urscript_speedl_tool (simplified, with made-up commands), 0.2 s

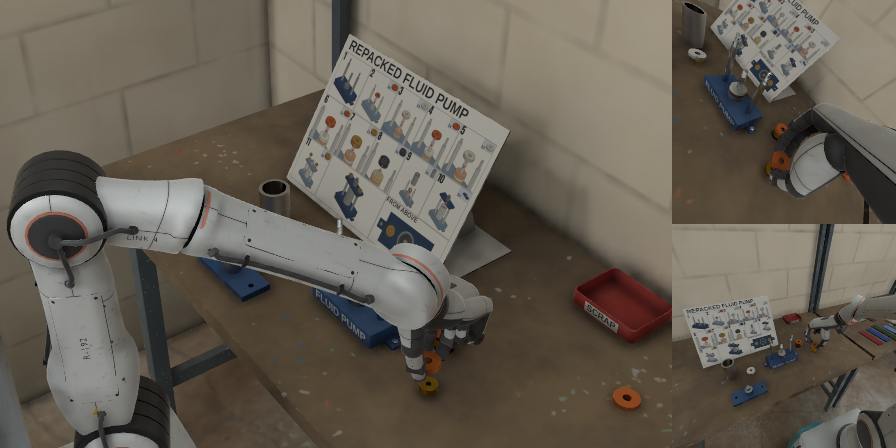R 134 1039 1052, 1 100 3, 48 -3 88, 30, tips 21 39 177, 34 89 178, 9 91 177, -14 60 80, -31 59 72. Base. Camera 1104, 0 60 80, 100 0 0

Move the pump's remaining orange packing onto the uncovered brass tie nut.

speedl(in_tool([-0.019, -0.014, 0.109, 0.00, -0.01, 0.06]), a=5)
rq_move(227)
set_thumb([0.000, 0.000, 0.000])
set_index([0.000, 0.000, 0.000])
set_middle([0.000, 0.000, 0.000])
set_ring([0.000, 0.000, 0.000])
set_little([0.000, 0.000, 0.000])
set_base([0.000, 0.000, 0.00])
